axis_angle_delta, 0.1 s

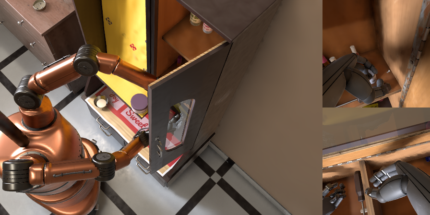R 668 129 910, 42 47 78, 88 0 -48, 13, tips 12 27 104, 18 52 105, 3 52 105, -11 53 103. L 733 155 1016, 46 -43 -78, -64 -77 4, 7, tips 15 -25 91, 15 -54 92, 6 -36 62, -8 -34 56. Camera 537 -463 2425, 3 39 -92, 100 -1 3

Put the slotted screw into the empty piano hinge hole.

right position: 0.0 0.0 0.0; thumb: 0.0 0.0 0.0; index: 0.0 0.0 0.0; middle: 0.0 0.0 0.0; ring: 0.0 0.0 0.0
left position: 2.1 0.6 -0.6; rotation: 0.53 0.28 -0.80 10.0; gripper: 0.7; thumb: 0.0 0.0 0.0; index: 0.0 0.1 0.0; middle: 0.0 0.0 0.0; ring: 0.0 0.0 -0.1
